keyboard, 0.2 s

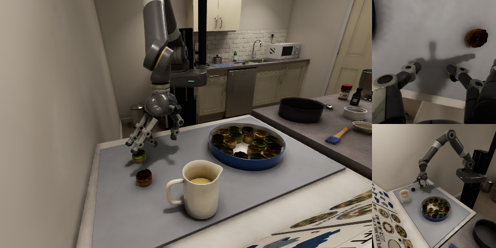R -93 327 566, -3 100 -2, -80 -4 -60, 56, tips 0 -41 176, 30 124 157, 0 39 178, -30 121 160. Base. Camera 435, -2 43 90, 100 4 0

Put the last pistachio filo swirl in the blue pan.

> a47 f1 s1 q5
